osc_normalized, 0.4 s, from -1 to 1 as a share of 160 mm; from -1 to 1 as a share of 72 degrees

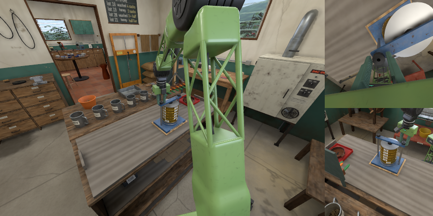R 740 60 252, 0 0 -100, 27 -96 0, 37. Base. Head -10 33. Camera 28 179 681, 83 -15 -54, -18 -98 0

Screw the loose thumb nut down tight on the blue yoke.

[0.003, 0.000, -0.002, 0.000, 0.001, 0.356, 0.29, 0.000, 0.000, 0.000, 0.000, 0.000]
